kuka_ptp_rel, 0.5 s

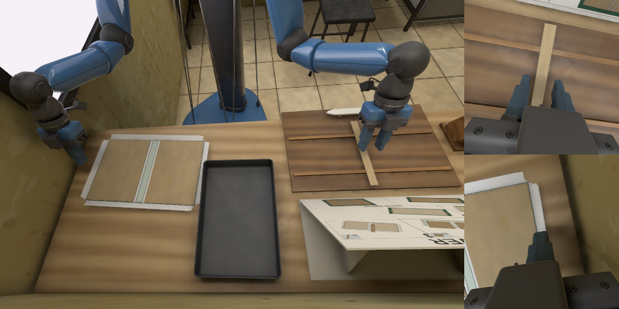R joints -3 29 84 3 -94 -10, 666 -176 67, 33 7 -94, 23 -97 0, 0. L joints 56 19 99 12 -102 -34, 406 611 62, 33 10 -94, 30 -95 0, 34. Torso joints 624. Base. Camera 807 391 620, -43 -22 -88, -30 95 -9

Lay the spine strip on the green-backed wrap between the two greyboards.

L: PTP_REL {A1 0.02, A2 -1.40, A3 -3.33, A4 -0.15, A5 4.62, A6 -1.04}
